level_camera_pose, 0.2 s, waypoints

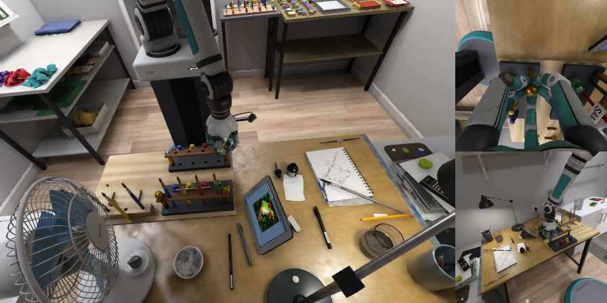R -52 560 504, -1 100 0, -74 0 -67, 17, tips 0 -16 145, 16 -6 146, 11 14 145, -9 14 145, -15 -4 145. Base. Camera 668, -5 76 65, 100 7 0
R487640376499600500426500433017t500500500i500500500m500500500r500500500l500500500 B500500500

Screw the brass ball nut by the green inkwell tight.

R487639376499600500425500434019t502524483i466517468m470473468r519466467l536511468
